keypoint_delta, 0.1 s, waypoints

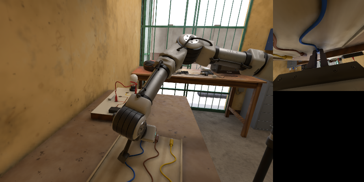R 34 334 477, 21 66 72, -96 -1 29, 11. Base. Camera 360, 1 31 95, 100 -3 0

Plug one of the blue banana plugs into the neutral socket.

R501439521480528476503523475 B500500500
